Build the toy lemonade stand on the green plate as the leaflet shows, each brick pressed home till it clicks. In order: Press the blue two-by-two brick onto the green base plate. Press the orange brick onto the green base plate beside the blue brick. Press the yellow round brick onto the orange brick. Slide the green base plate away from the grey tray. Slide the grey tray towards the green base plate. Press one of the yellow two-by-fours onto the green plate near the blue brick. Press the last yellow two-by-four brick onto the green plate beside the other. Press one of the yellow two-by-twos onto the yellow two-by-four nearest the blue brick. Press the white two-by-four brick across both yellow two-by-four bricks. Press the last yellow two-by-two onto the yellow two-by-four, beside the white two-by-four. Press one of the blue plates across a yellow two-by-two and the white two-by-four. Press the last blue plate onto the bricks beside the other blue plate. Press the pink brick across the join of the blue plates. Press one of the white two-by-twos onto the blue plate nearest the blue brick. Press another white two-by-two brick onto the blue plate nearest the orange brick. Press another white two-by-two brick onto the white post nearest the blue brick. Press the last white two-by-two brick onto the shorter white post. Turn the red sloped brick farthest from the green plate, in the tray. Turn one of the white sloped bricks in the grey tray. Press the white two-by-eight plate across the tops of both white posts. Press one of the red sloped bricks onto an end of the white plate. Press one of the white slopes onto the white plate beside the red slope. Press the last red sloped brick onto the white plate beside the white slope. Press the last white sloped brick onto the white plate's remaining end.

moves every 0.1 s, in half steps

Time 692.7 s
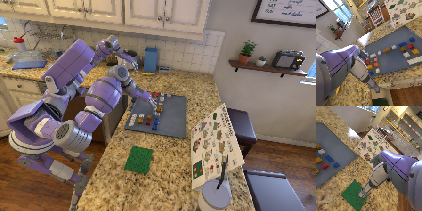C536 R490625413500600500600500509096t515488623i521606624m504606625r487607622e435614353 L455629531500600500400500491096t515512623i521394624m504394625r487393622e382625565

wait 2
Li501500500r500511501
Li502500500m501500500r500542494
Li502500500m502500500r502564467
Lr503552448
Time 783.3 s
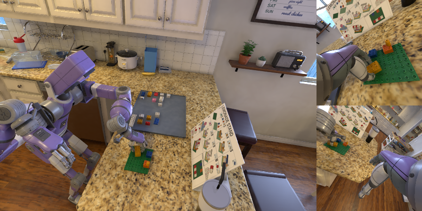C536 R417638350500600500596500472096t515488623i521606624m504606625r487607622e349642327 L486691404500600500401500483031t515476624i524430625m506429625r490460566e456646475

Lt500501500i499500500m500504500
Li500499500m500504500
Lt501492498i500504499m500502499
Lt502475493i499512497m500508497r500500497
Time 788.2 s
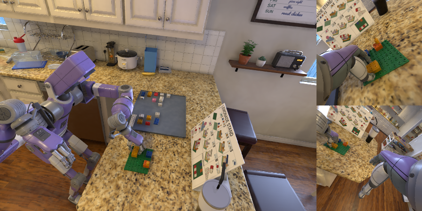C536 R417638350500600500596500472096t515488623i521606624m504606625r487607622e349642327 L483693403500600500401500516031t515477624i524431625m505431623r489457556e458647483

L500494500t500506500i500494500m500493501r500501504e499486499
L500486500t500505500r501502506e499482499
Lt500503500i499497500m501496501r501503507e500494500
Lm501500501r500501505
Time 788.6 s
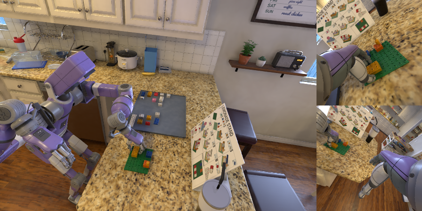C536 R417638350500600500596500472096t515488623i521606624m504606625r487607622e349643327 L483691403500600500401500516041t515481624i524426625m506424624r490460563e458645483

L503500500t500499500m501502501r500500504
hold
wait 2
Lt500498500i500501500m500502500
Lt500496500i500503500m500505500
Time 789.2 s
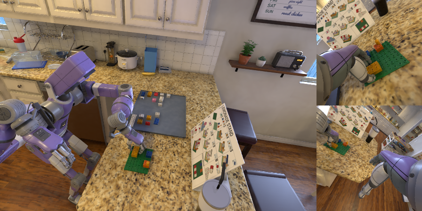C536 R417638350500600500596500472096t515488623i521606624m504606625r487607622e350643327 L483691403500600500401500516039t515480624i523426625m507427625r490459566e458645483

hold
Lt500497500i500503500m500505500
Lt500497500i500503500m500505500
Lt500501500i500503500m500505500
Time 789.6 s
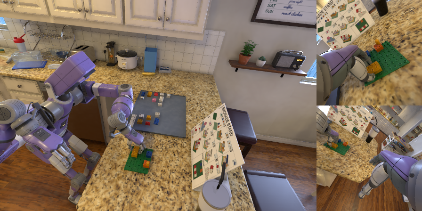C536 R417638350500600500596500472096t515488623i521606624m504606625r487607622e350643327 L483691403500600500401500516030t515477624i523430625m507433626r490459566e458645483

Li500503501m499500500
Li500503500
Li500504500
Li500505500
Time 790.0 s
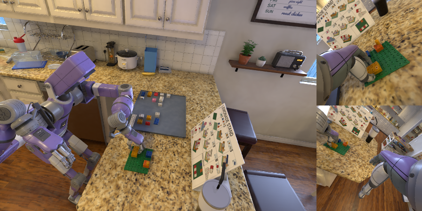C536 R417638350500600500596500472096t515488623i521606624m504606625r487607622e350643327 L483691403500600500401500516031t515479624i524433625m506432625r490459566e458645483

Lt501494500i500502500m500504499
Lt502478495i499509497m500510496r500500498
Lt503465488i498515494m500516493r500500497
Lt504462485i498518493m500517492
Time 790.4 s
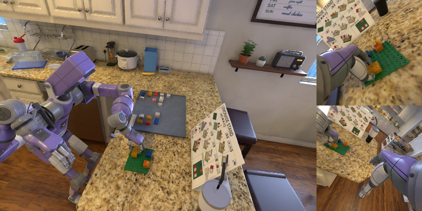C536 R417638350500600500596500472096t515488623i521606624m504606625r487607622e350643327 L483691403500600500401500516025t515475624i524435625m507434625r490459563e458645483

Li497520493m499519492r500500497
Lt504463485r500500497
hold
Lr500500497
hold
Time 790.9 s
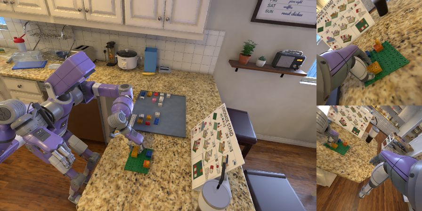C536 R417638350500600500596500472096t515488623i521606624m504606625r487607622e350643327 L483691403500600500401500516025t515475624i523435625m505435625r490459560e458645483

hold
Lr500499498
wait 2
L500502500r500499499
L499504501
L500506500
hold
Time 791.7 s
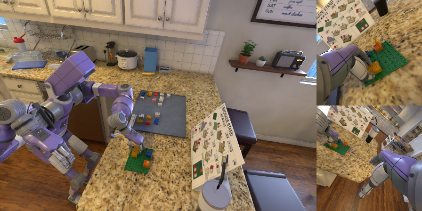C536 R417638350500600500596500472096t515488623i521606624m504606625r487607622e350643327 L483691403500600500401500516025t515475624i523435625m505435625r490458556e458645483

L500512500
L500518500
L500522500
L500528500
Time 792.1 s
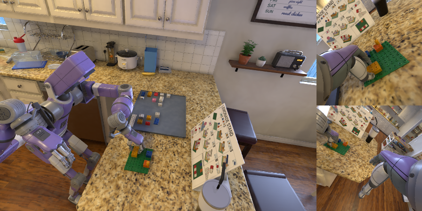C536 R417638350500600500596500472096t515488623i521606624m504606625r487607622e350643327 L483692403500600499401500516025t515475624i523435625m505435625r490458556e458646483

L500532500
L500536500
hold
hold
hold
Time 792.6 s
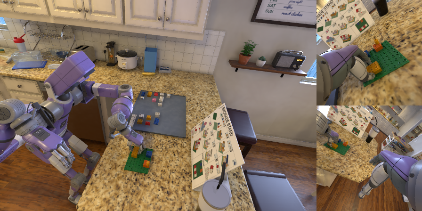C536 R416638350500600500596500472096t515488623i521606624m504606625r487607622e350643327 L483693403501600499401501516025t514475624i522435625m505435624r490458556e458647483

L499518501t502480494i499510497m500509497
L499508501t500499500i500500501m500501500
L500506500t500501500i500499500m500499500
L497504500t500501500i500498500m500499500
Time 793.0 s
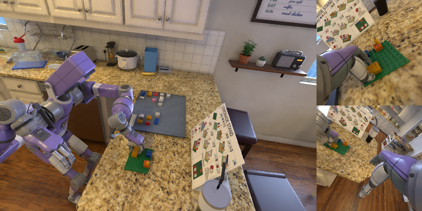C536 R417638350500600500596500472096t515488623i521606624m504606625r487607622e350643327 L484692403500600500401500516029t514478624i523434625m505434625r490458556e458647483

L497500500t500501500m500498500
L500494500t500502500i500498500m500498500
L500482500t500506500i500493500m500493500r500501504
L500472500t500504500i501494500m501493500r500502506
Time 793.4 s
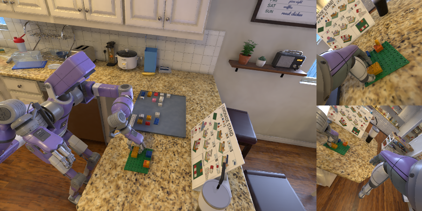C536 R417638350500600500596500472096t515488623i521606624m504606625r487607622e350643327 L483690403500600500401500516037t514481624i523429625m505429625r490458558e458646483

L500462508t501502500m501495500r500502506
L502456521t501499500r500501505e500472520
L503464548r500500504e503474545
L505474575t500499500
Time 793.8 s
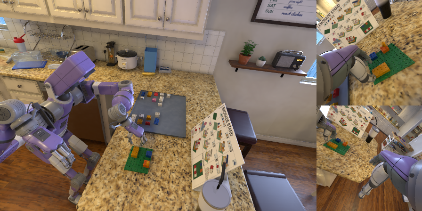C536 R417638349500600500596500472096t515488623i521606624m504606625r487607622e349642327 L484682410500600500401500516040t515481624i524426625m506426625r490460565e458641488

L505486595
L506496602
L508500606e491504603
L506500607e482502603
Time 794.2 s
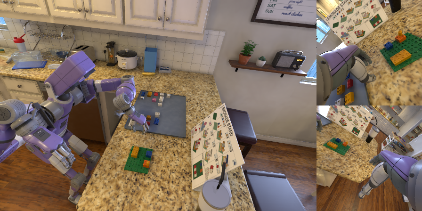C536 R417638350500600500596500472096t515488623i521606624m504606625r487607622e349642327 L485681433500600500401500516040t515481624i524426625m506426625r490459566e457641510

L506500605e476506601
L506500605e468508598
L506498605e461508594
L508498606501500501500e454508592
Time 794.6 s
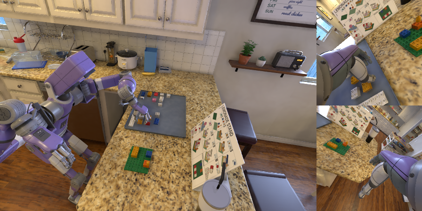C536 R417638350500600500596500473096t515488623i521606624m504606625r487607622e349642327 L486680456500600500401500516040t515481624i524426625m506426625r490459566e450643532

L506500605
L505498606
L506500607
L506500605
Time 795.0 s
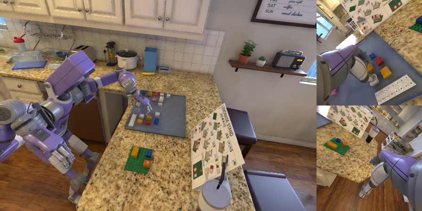C536 R417638350500600500596500473096t515488623i521606624m504606625r487607622e349642327 L488680480499600500401499516040t515481624i524426625m506426625r490459566e437646551

L508498603
L506498607503500500500
L506500607
L506500605
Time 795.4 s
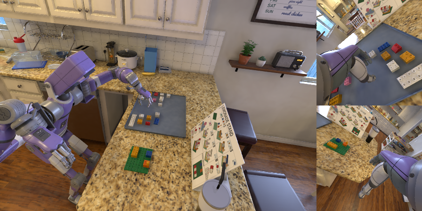C536 R417638350500600500596500472096t515488623i521606624m504606625r487607622e349642327 L489680503500600501401499516040t515481624i524426625m506426625r490459566e422649564

L506498605
L506498607
L506500605
L508500606
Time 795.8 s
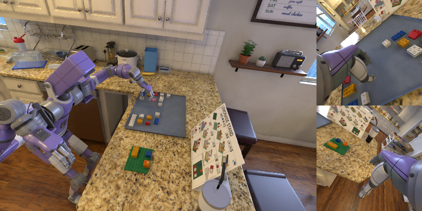C536 R417638350500600500596500472096t515488623i521606624m504606625r487607622e349642327 L491680526500600501401499517040t515481624i524426625m506426625r490459566e408650570

L506498605
L506498607e466508511
L505500600e479508507
L505500595e483504506
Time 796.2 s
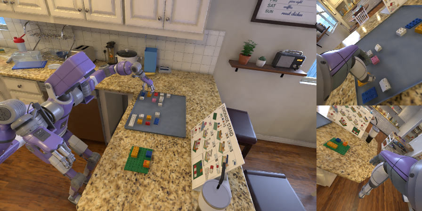C536 R417638350500600500596500473096t515488623i521606624m504606625r487607622e350643327 L492679549499600501401499516040t515481624i524426625m506426625r490459566e400651573

L505498583e489500503
L503500571e496500501
L503500557e499500501
L503500540e501502501
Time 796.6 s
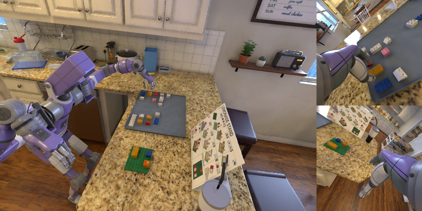C536 R417638350500600500596500472096t515488623i521606624m504606625r487607622e349642327 L493679564499600501401499516040t515481624i524426625m506426625r490459566e399651573

L503500523
hold
hold
hold
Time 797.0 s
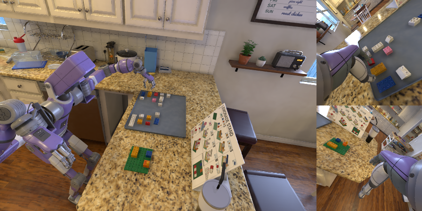C536 R417638350500600500596500472096t515488623i521606624m504606625r487607622e349642327 L493679565499600501401499516040t515481624i524426625m506426625r490459566e399652573

L508514491
L518532484
L517546486497498500500
L511552491
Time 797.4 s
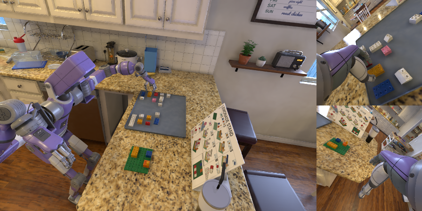C536 R417638350500600500596500472096t515488623i521606624m504606625r487607622e349642327 L496687563499600500401499515040t515481624i524426625m506426625r490459566e400652573

L503546497
L500532500
L500518500
L500506500
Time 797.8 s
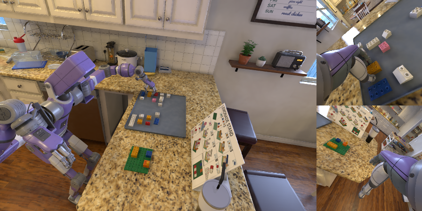C536 R417638350500600500596500472096t515488623i521606624m504606625r487607622e349642327 L496693563499600500401499515040t515481624i524426625m506426625r490459566e400652573

hold
hold
Lt500495500i500505500m500504500
hold
Li500505500m500504500
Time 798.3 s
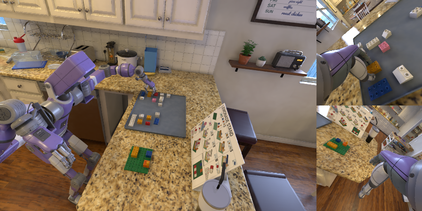C536 R417638350500600500596500472096t515488623i521606624m504606625r487607622e349642327 L496693563500600500401500515032t515477624i524430625m506429625r490459566e399652573

Lt500496500i500505500m500504500
Li500505500m500504500
Lt500501500i500500499m500504500
Lt500499500i500501500m500499501
